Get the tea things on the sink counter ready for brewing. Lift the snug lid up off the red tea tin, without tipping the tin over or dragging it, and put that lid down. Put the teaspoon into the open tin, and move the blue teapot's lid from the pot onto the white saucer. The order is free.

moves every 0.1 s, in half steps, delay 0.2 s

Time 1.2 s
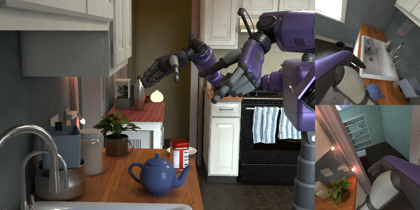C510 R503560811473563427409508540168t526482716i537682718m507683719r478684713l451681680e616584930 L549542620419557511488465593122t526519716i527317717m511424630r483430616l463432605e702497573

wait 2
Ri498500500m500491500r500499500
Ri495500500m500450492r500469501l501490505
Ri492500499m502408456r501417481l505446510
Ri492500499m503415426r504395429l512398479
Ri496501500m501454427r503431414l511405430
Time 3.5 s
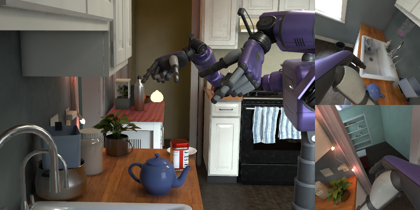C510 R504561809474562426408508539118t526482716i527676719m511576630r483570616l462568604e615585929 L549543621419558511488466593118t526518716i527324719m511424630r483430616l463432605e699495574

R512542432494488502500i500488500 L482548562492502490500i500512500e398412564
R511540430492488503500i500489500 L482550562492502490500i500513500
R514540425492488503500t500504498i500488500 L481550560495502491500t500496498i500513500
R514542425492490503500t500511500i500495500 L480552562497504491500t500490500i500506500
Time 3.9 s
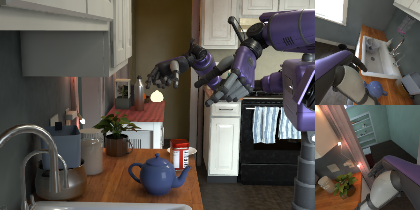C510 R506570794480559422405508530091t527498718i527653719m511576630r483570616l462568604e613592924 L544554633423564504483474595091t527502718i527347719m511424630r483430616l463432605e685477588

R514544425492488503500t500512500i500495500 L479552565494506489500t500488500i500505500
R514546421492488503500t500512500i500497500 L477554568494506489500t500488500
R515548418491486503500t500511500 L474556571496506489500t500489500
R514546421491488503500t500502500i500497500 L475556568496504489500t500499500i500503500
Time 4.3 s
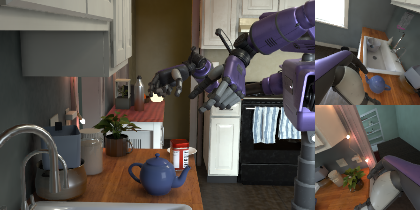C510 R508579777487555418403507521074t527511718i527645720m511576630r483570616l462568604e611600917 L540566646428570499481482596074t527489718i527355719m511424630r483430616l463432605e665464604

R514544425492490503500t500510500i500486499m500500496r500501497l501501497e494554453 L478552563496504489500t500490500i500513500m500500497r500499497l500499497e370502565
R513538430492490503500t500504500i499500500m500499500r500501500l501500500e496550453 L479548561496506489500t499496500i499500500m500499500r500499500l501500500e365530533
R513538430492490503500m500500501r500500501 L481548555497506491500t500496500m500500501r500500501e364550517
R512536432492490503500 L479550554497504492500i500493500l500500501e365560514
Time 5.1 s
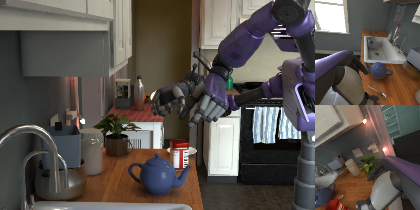C510 R513596748499548412400506504064t527520718i526644719m511576630r483570616l463568604e609616901 L531587670439579491479495598064t526480718i526357719m511424630r483430616l462431604e618472624

R513544423492490503500 L482556545499504496500e390596514
R512552415492488503500 L487558534499504496500e409590511
R516554407491488503500 L493546515e439566507
R518552407491488503500 L499526503e468540499
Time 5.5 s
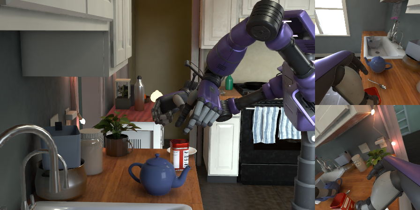C510 R516606730508544410400504493064t527520718i526644719m511576630r483570616l463568604e609622891 L527600681445582487479502598064t526480718i527357719m511424630r483430616l462431604e598488628

R518552407491488505500 L504508499
R515548410493492505500
R513544417494496502500
R514530431496498501500
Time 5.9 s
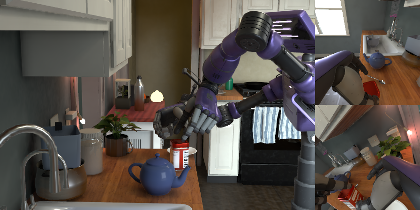C510 R520617710518539410402500481064t527520718i526644719m511576630r483570616l463568604e608627878 L527604681444582488480501598064t526480718i526357719m511424630r483430616l462431604e595492627

R512516451
R507504472
R504502488
hold
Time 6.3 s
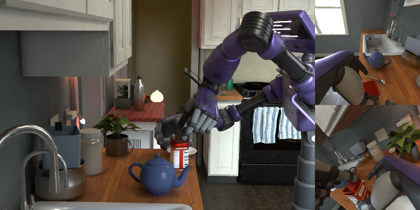C510 R522621699520537409402499478064t527520718i526644719m511576630r483570616l463568604e607630869 L527604681444582489480500598064t526480718i527357719m511424630r483430616l462431604e595492627

R504498501
hold
L504498501
hold
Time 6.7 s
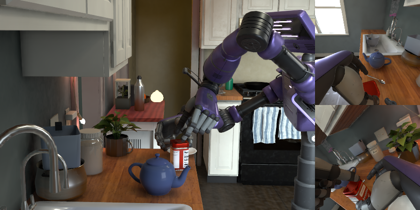C510 R521621699518537409402499480064t527520718i526644719m511576630r483570616l463568604e608631869 L527604681444582489480500598064t526480718i526357719m511424630r483430616l462431604e595492627

R506498498 L504496501
R508498497 L506496500
hold
hold
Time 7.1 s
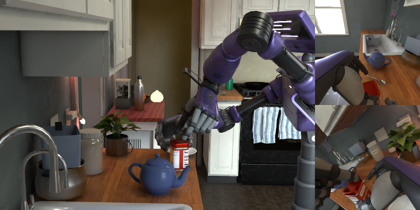C510 R522621698518537409402499480064t527520718i526644719m511576630r483570616l463568604e608631869 L527603681444582489480500598064t526480718i526357719m511424630r483430616l462431604e596491627

hold
R506502492t499505500i500495500 L501504502t500498500i500501500
R507504483t500509500i501491500m500500498r500500498l500500498 L501512504t500493500i500506500m500500498r500500498l501500499e475522513
R510510469t500503500i500497500m500499500r499500500l500501500 L501522504t500497500i500502500m501500500r499500500l501500500e469532513
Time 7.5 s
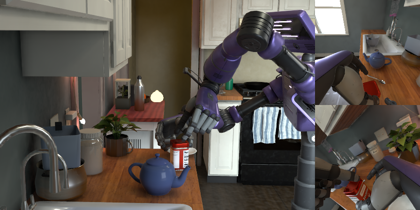C510 R522622698518537409402499480063t526521718i526643719m511576630r483570616l463568604e608631869 L527604681444582489480500598063t526480718i526357719m511424630r483430616l462431604e595492627

R511514460501502497500t501508499i501492499m500500499r500500499l500500499 L499528503t500493500i500507500m500500498r500500498l501500499e466536512
R512516455t500499500i500502500m500500501r500500501l500500501 L497530503t500502500i500499500m500500501r500500501l500500501e466536512
R512512455 L499528504e468536511
R509510467 L501522504e472532510
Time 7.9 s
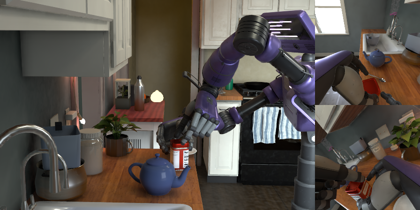C510 R524625689519537409402501480053t527528718i527636719m511576629r483570615l462568604e608632862 L526610682444582488480500598056t527475718i527361719m511424629r483430615l463431604e591496628

R507506478e495490485 L501516504t500501500e478526510
R503502490t500499500e492486496
Re493490498
R504498501
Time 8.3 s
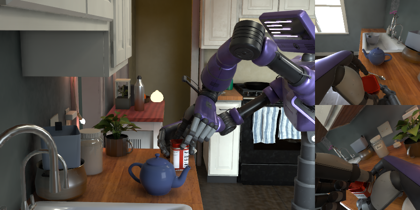C510 R524627685518537409402501481056t526525718i526639719m511576630r483570616l462568604e607632858 L526613683444582488480500598059t526477718i526360719m511424630r483430616l462431604e589500628

L504500499
hold
hold
Rt500505500i500495500 Lt500495500i500505500
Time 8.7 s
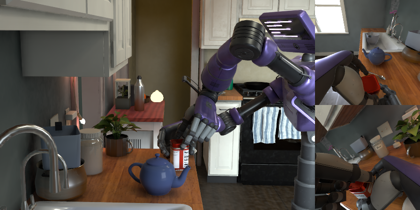C510 R524626685518537409402501481056t526525718i526639719m511576630r483570616l462568604e607632858 L526613683444582489480500598059t526477718i526360719m511424630r483430616l462431604e589500628

hold
Rt500505500i500495500 Lt500495500i500505500
Rt500504500i500495499 Lt500496500i500505500
Rt500504499i500495497 Lt500496500i500505500
Rt500504496i500496495 Lt500501500i499500500
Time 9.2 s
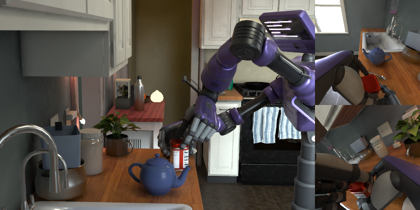C510 R524626685518537409402501481048t527531718i527633719m511576630r483570616l462568604e607632858 L526613683444582489480500598051t527472718i527366719m511424630r483430616l462431604e589500628

Rt500500499i500495491 Lt500487498i501512498m500500497r500500498l501500498
Rt500505500i500494500m500500499r500500499l501500499 Lt501473495i502526495m500501494r500500495l501499495
Rt501520499i502483501m500500495r500501496l501501496 Lt502462492i504536492r500500495
Rt502534494i503472498m500499494r500500495l501501495 Lt503464493m500500494r500500495l501499496
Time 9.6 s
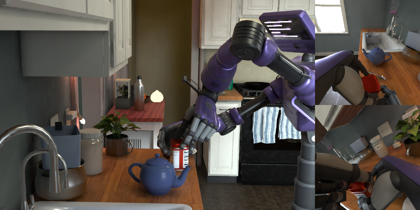C510 R524627685518537409402501481045t527531716i527628712m511576630r483570616l462568604e607632858 L526614683444582489480500598048t526471718i526368719m511424628r483430614l463431603e589500628

Rt502537492i504468493m500500494r500500495l501501496 Lt503462492i505539491m500500494r500499495l501499496
Rt502538492i504467489m500500494r500500495l501501496 Lm500500494r500499495l501499496
Rt503537492m500500495r500501495l501501496 L503492501m500500495r500499495l501499496
Rm501500495r500501495l501501496 L503484501m500500495r500499495l500499496
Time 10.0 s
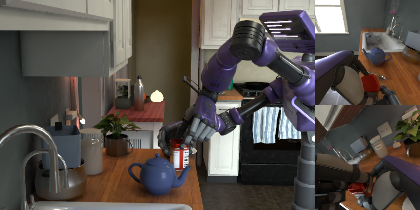C510 R524626685518537409402501481041t526534717i526627717m511576622r483570610l463570599e608632858 L526614682444582488480500598046t527469718i526368719m511424620r483429607l463430597e589500628

Rt503538491i505469490m501500495r499501495l500501496 L503476501m500500495r499499495l500499496
Rm500500495r499501495l500501496 L503466501m500499496r499499496l500499496
Rm500501495r499501495l500501496 L504460501m500498497r499498497l500499497
L504466499
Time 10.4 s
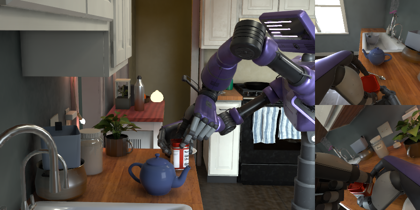C510 R524626685518538409402501481041t527534717i527626715m512576615r483571603l463571593e607632858 L526611683444582489481500598046t525469718i526368719m511424613r483428601l462428592e591498628

Rt502537492m500502497r500502498l500501498 L504478499t504461492m500498498r500497498
hold
Rr499503499l500501499
hold
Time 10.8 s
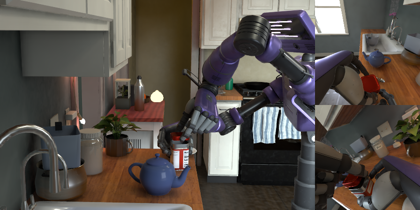C510 R524627685518537409402501481042t527534717i527626715m511578611r483572599l462573590e607632858 L526605683444582489481500598048t526469718i526369719m511422610r483426598l462427589e593495627

Rr499502499
hold
Rt503528495i503476494r500501499 L502496499e483516506
Rt500510499i501492499r500500499 L502486499
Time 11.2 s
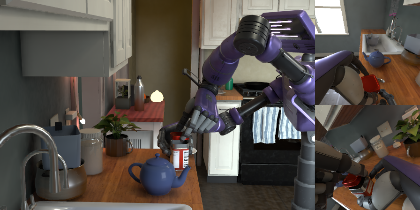C510 R524626685518537409402501481042t527534717i527626715m511578610r482575598l461574589e607632858 L526605683444582489480500598048t526469718i526369719m511421610r483425598l462427589e593495627

R504498501t502499501i500501502r500499500l500500501 L497476499
R503496509t501497501i500502504l500500501 L477466495
R498492524t501496501i500502504 L451464488
R493486545t500496500i500503502l501500500 L425482480e482522504
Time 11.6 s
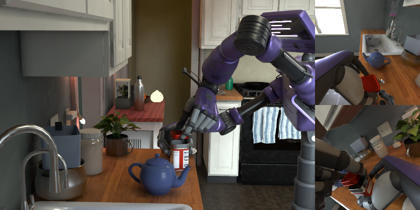C510 R524626685518537409402501481045t528532718i527629716m511578610r482574598l461574590e608632859 L525602682444582489481500598048t526469718i526369719m511421610r483425598l462427589e594494626

R492476560t498490500i500512501m500498509r500498507l502497504 L413506476e470536506
R494454560504498501500t498492499i500512500m500497513r500498506l501498505 L408524473e463540515
R498432554509498501500m500498513r500498512l501497509 L409530471e461540520
R511428562516496503500m500500510l501499506 L413532469e461542520
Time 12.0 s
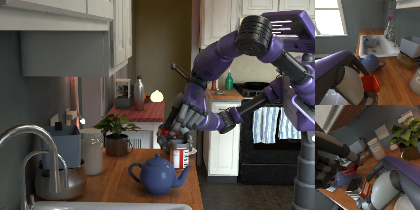C510 R521622697516538409402501482059t527522718i527640720m511576619r482572604l462571593e607630868 L506601678446583489480500598048t526469718i526369719m511421610r483425598l462427589e592498625

R522440579518496504500i499501500r500499508l500500505 L415538469e460546519
R525456595518496504500m499501504l501500503 L416542468e461548520
R527466599518494502500r500500503l501500503 L418546467e461550520
R528474596518492502500m500500501l501499502 L427554462e460554519
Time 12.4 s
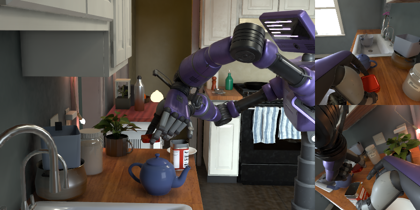C510 R524610714514548413401500484062t526521717i526643720m511576629r483570614l462570601e604619883 L487609671446583488480501598048t526469718i526369719m511421610r483425598l462427589e586505627

R528474596518492502500l501499502 L435560460e462556518
R527476599518492502500 L453574468e462560518
R525478601517494500500l501499501 L469582479e460568519
R525476601517494500500 L488576489e464564517
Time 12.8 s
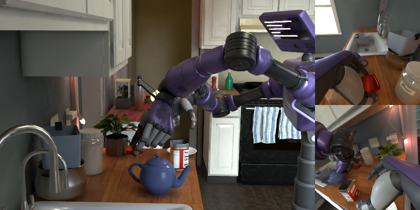C510 R528606733513557419401499484062t526521717i526643720m511576630r483571616l463569603e606610901 L473620664446583488479501598048t527469718i526369719m511421610r483425598l462427589e581513628

R527478601519494500500 L501564496e470554517
R527476599520494502500 L506544500e474544518
R527476599520494502500 L507528502t503471495i503529494e480534516
R525478601517494500500 Lt501490499i501510499e483526517
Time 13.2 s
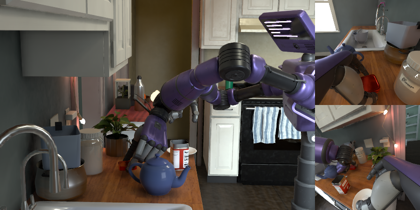C510 R533602755512566426401499484062t526521717i526643720m511576630r483570616l463568604e612601917 L469635662444582488480500598048t527469718i526369719m511421610r483425598l462427589e577522629

R525478599517494500500 L504502501t500501500i500499500l500500501
R524480591517496500500 Lt499502500i500498500l500500501
R520480580515496501500 L502498499t499503500i500497500l501500500
R516486558513496500500 Lt500504500i500497500l501500500
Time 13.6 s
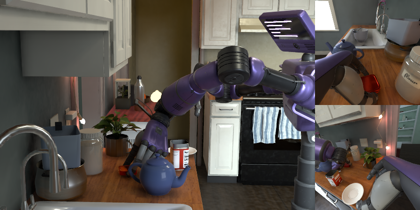C510 R539598779511575434401499483062t526521717i526643720m511576630r483570616l463568604e620592932 L470638663444582489480500598051t527471718i526366719m511421610r483425598l461427590e577523629

R511490536 Lt500506500i500494500m500502509r500501503l501503506
R505496515506496498500 Lt500504500i500496500m500501510r500504511l501502505
R503498503 Lt500501500m500500510r500502508l502504506
Lm500500510r500501504l501502507
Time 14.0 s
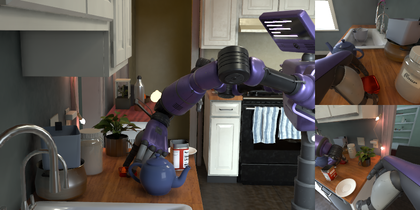C510 R541596788511578438402499482062t526521717i526643720m511576630r483570616l463568604e624589937 L470638663444582489480500598058t527476718i526361719m511423615r483426601l462429593e577523629

Lm500501509r500500504l501501507
Lt499499500m500501507l500499505
Lr500500504l501500503
Lr500500504l501500502
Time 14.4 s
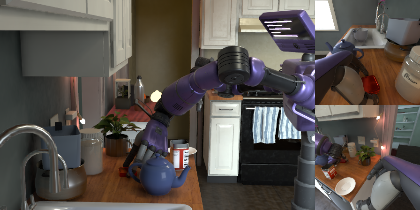C510 R541596788512579439402500481062t526521717i526643720m511576630r483570616l463568604e623588937 L470638663444582489480500598058t527476718i526360719m511423628r483429610l462432601e577523628

L501498497
Lr500501503
hold
hold
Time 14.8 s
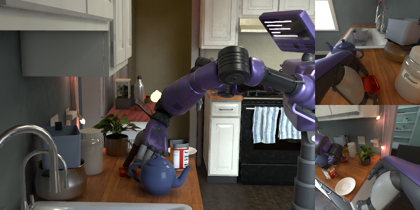C510 R541596788512579440402500481062t526521717i526643720m511576630r483570616l463568604e623588937 L470638662444582489480500598058t526476718i526360719m511424630r483429614l463431604e577523628

L502486499
L502468499
L502440499
L507420495500502500500e507480502
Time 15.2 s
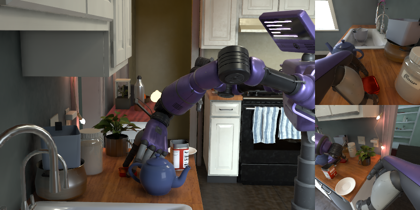C510 R541596788512579440402500481062t526521717i526643720m511576630r483570616l463568604e623588937 L469635662443582489481500598057t526476718i526360719m511424630r483430615l463431604e578521628

L519412476499504498500e522478477
L533418450501504497500t500496500i500504500e536478453
L544432427502506499500t501490497i500512494e547482436
L552440418500506500500t500488493i500512493e553488428
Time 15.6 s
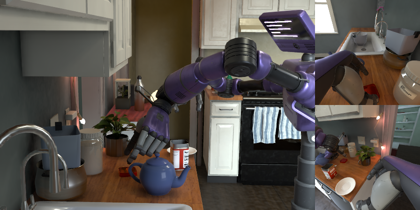C510 R541596788512579439402500481062t526521717i526643720m511576630r483570616l463568604e623588937 L474617656444582491484500599054t526474718i526363719m511424630r483430615l463431604e586513620

L556448414499504498500t500490490i501512485e555498427
R503498501500502500500 L556450412499502498500t500494490i503512484
L557454410499502498500t500499496i503510488
L557456410497502499500t500500499i501502495
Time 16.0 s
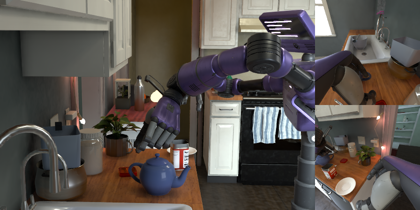C510 R541596788512579439402500481062t526521717i526643720m511576630r483570616l463568604e623588937 L485606638443582495489499599031t527460706i529382700m511424630r483430615l463431604e603510599

L561458408497502497500t502494495i500503499e561522438
L557468410497502497500t503488492e559534439
L547502424499502498500t501488497i502510497m500500496r499500497l500500497
L535536443499502498500t500502500i500501500m500500501r499500500l500500501
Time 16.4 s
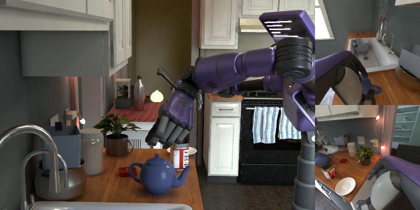C510 R541596788512578439402500481062t526521717i526643720m511576630r483570616l463568604e623588937 L496598620444583498494499600021t529452700i529386698m511424630r483430615l463431604e623517579

L520554467t500503496m500500501r500500501l500500501
L508550487t501502495
L504538499t501497496
L504524501
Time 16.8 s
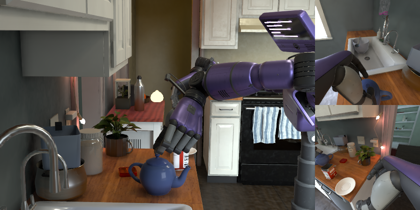C510 R541596788512579439402500481062t526521717i526643720m511576630r483570616l463568604e623588937 L499607615444583499496499600022t529453697i530387698m511424630r483430615l463431604e629525572

L506512498
Lt500498500
hold
hold
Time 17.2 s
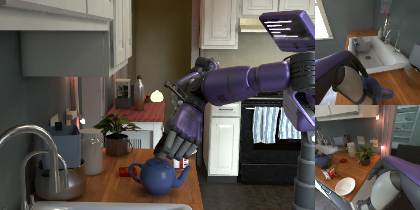C510 R541596788512579439402500481062t526521717i526643720m511576630r483570616l463568604e623588937 L500611615444583497495500600019t529451696i529386698m511424630r483430615l463431604e628524573

L504498501
L504498501
L504496501t500495500i500505500
hold
Li501505500
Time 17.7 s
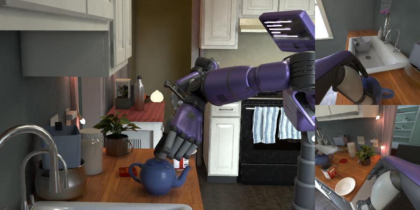C510 R541596788512579439402500481062t526521717i526643720m511576630r483570616l463568604e623588937 L500611615444583497495500600017t529449696i529387698m511424630r483430615l463431604e627524573

Lt500498500i501505500
Lt500498500i501505500
Lt500498500i500505500
Lt500497500i500505500
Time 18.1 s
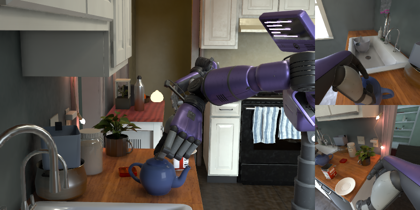C510 R541596788512579439402500481062t526521717i526643720m511576630r483570616l463568604e623588937 L500611615444583497495500600009t530444696i531394698m511424629r483430615l463431604e627524573

Lt500497500i500505500
Lt500496500i501505500
Lt500501499i500501499
Lt500498499i500503498m500500499r500500499l501500499
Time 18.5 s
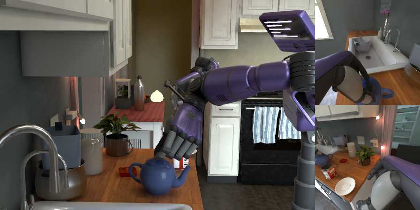C510 R541596788512579439402500481062t526521717i526643720m511576630r483570616l463568604e623588937 L500611615444583497495500600004t529442696i531398699m511424629r483430615l463431604e627524573

Lt501494497i501507496m500500495r500500495l501499495
Lt501491497i501509496m500501494
Lm500500494r500500495l501499496
L504494499t501491498i501508497m500500494r500499495l501499496
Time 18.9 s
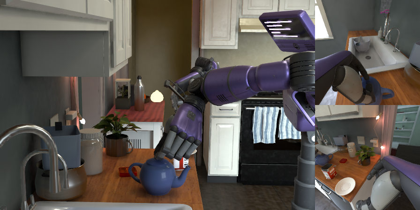C510 R541596788512579439402500481062t526521717i526643720m511576630r483570616l463568604e623588937 L500611615444583497495500600003t529441695i531400698m511424626r483430612l463431601e627524573

L504486499m500500494r500499495l501499496
L504476499m500500495r499499495l500499496
L504468499m500500495r499499495l500499496e477486519
L502468499m500500495r499499495l500499496e477484519
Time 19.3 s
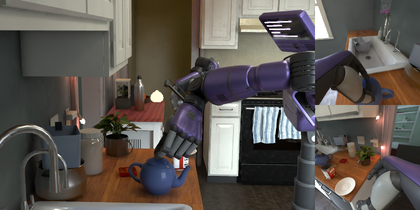C510 R541596788512579439402500481062t526521717i526643720m511576630r483570616l463568604e623588937 L500609615444583497495500600002t529440695i531400698m512424617r483429605l463429595e628523573

L502474499m500499495r500499496l500499496e475486519
L504482499r500498497l500499497
L504490499m500498498r500498498l500499498
Lm500498498r499497498
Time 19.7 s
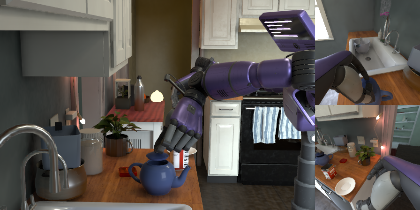C510 R541596788512579439402500481062t526521717i526643720m511576630r483570616l463568604e623588937 L500603615445583497495500600002t529440696i531400698m512423611r483428600l462427590e629523573

hold
hold
L504484501498502501500
L506470506498506501500
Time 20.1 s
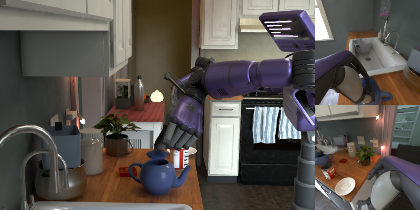C510 R541596788512579439402500481062t526521717i526643720m511576630r483570616l463568604e623588937 L500603615444583497495500600003t529440696i531400698m512421609r482426598l461427589e629523573

L513458531500512500500
L520458561500516500500
L524468587500518500500e468468530
L527484601500520500500
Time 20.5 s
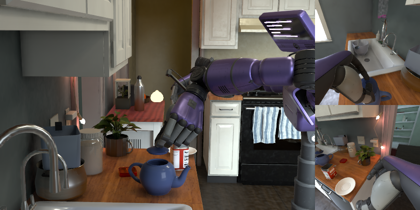C510 R541596788512579439402500481062t526521717i526643720m511576630r483570616l463568604e623588937 L502596622444583501503500600003t529440696i531400698m512421609r482425598l461427589e631521573

L529498606500520500500
L529504606502520499500
L530506608502520499500e449466548
L528508609502520499500e446470551
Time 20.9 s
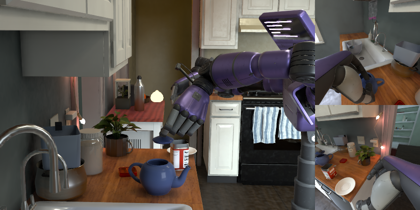C510 R541596788512579439402500481062t526521717i526643720m511576630r483570616l463568604e623588937 L507595642444583507514501599003t529440696i531400698m512421609r482425598l461427589e626513579

L528512609503520497500e445470554
L528512609503520497500e445470555
L530510608504520499500e444474558
R504498499 L530510608504520499500e445476560
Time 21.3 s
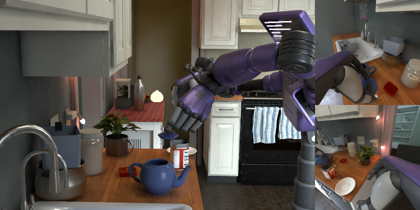C510 R541596788512579439402500481062t526521717i526643720m511576630r483570616l463568604e623588937 L512597665445583513526502597003t529440696i531400698m512421609r482425598l461427589e618506589

L528510609503520497500e446478562
L528510609503522497500e447482566
L528510609504522499500e448486567
L530510608504522499500e449488571
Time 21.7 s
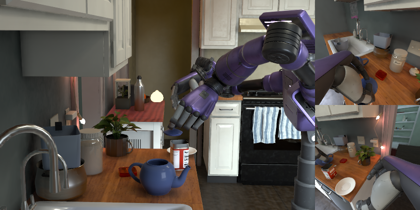C510 R541596788512579439402500481062t526521717i526643720m511576630r483570616l463568604e623588937 L518599688447583520538502593003t529440696i531400698m512421609r482425598l461427589e608499602

L530514608503522497500e449494571
L528518609504522499500e448500569
L527526607504522499500e446508570
L527536601504524499500e447516566
